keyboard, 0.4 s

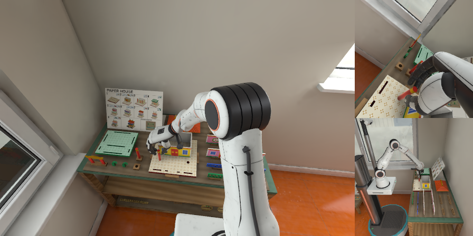R -105 750 491, -4 100 1, -99 -4 10, 26, tips 22 43 176, 34 90 178, 9 90 178, -14 57 89, -31 56 80. Base. Camera 1615, 0 70 72, 100 0 0

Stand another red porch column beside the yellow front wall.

> a11 r35 w1 z17 thumb -1 -6 0 index 0 6 0 middle 0 5 0 ring 0 0 3 little 0 0 3
